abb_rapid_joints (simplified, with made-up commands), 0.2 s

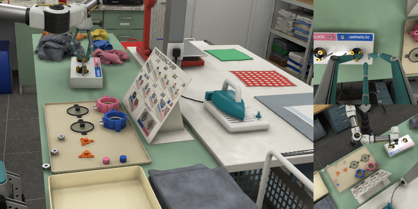R joints 85 31 -81 84 -96 95 6, 565 -78 153, 1 0 -100, -69 -72 -1, 28, tips 0 -20 199, 18 10 200, -18 10 199. Torso joints 415. Base. Camera 61 -1924 752, 41 82 -40, 91 -42 7
MoveAbsJ [84.8,31.4,-80.6,84.0,-96.1,95.4,5.8], v10, fine, tool0;
g_MoveTo 28.4;
Set_thumb [0.0,-20.4,199.2];
Set_index [18.4,10.1,199.6];
Set_middle [-17.8,10.0,199.5];
Set_torso [414.6];
Set_base [0.0,0.0,0.0];

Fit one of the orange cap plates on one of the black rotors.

MoveAbsJ [84.2,41.1,-80.5,90.1,-95.0,95.3,1.9], v300, fine, tool0;
Set_thumb [0.0,-20.1,199.1];
Set_index [18.4,10.2,199.6];
Set_middle [-17.9,10.0,199.4];
Set_base [0.0,0.1,0.0];
